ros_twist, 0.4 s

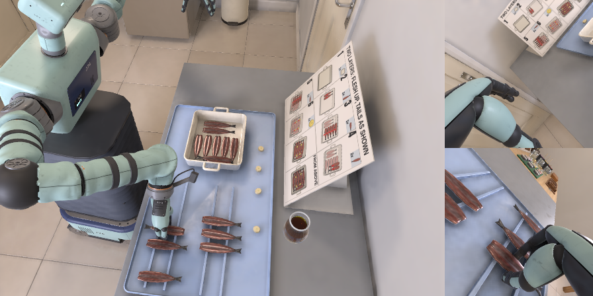R 513 -369 19, 0 0 -100, 6 -100 0, 12, tips 13 22 104, 13 57 105, 5 36 61. L 434 322 225, 0 0 -100, -100 0 0, 81, tips 13 10 103, 18 -89 104, 3 -90 105. Base. Camera 725 -654 827, -12 58 -81, 98 20 0

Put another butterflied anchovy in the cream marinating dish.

right_twist: {linear: {x: 0.009, y: 0.032, z: 0.107}, angular: {x: -0.01, y: 0.00, z: 0.00}}
right_gripper: {position: 0.000}
right_thumb: {thumb_x: 0.000, thumb_y: 0.000, thumb_z: 0.000}
right_index: {index_x: 0.000, index_y: -0.003, index_z: -0.002}
right_middle: {middle_x: 0.000, middle_y: 0.000, middle_z: -0.005}
left_twist: {linear: {x: 0.000, y: 0.000, z: 0.000}, angular: {x: 0.00, y: 0.00, z: 0.00}}
left_gripper: {position: 0.081}
left_thumb: {thumb_x: 0.000, thumb_y: 0.000, thumb_z: 0.000}
left_index: {index_x: 0.000, index_y: 0.000, index_z: 0.000}
left_middle: {middle_x: 0.000, middle_y: 0.000, middle_z: 0.000}
cmd_vel: {linear: {x: 0.000, y: 0.000}, angular: {z: 0.000}}
